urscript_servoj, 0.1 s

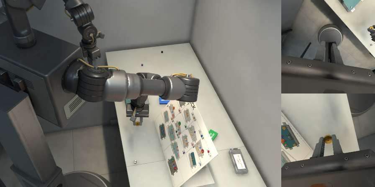R joints 66 44 -108 121 -68 -32 -45, 335 -279 73, 0 0 -100, -48 88 0, 22. L joints 109 -2 -105 119 -67 10 10, 371 5 314, 0 0 -100, -34 -94 0, 19. Torso joints 930. Base. Camera -451 -736 1231, 61 34 -72, 50 -87 1
servoj([1.1521, 0.7679, -1.8811, 2.1147, -1.1889, -0.5636, -0.7906]) # right
rq_move(204) # right
servoj([1.9109, -0.0309, -1.8333, 2.0776, -1.1715, 0.1721, 0.1804]) # left
rq_move(212) # left
set_torso([0.930])
set_base([0.000, 0.000, 0.0000])

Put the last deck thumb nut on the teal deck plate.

servoj([1.2002, 0.6223, -1.8753, 1.9911, -1.2045, -0.4852, -1.1425]) # right
rq_move(255) # right
servoj([1.9090, -0.0313, -1.8342, 2.0786, -1.1709, 0.1694, 0.1816]) # left
set_torso([0.931])
set_base([0.000, 0.000, 0.0001])
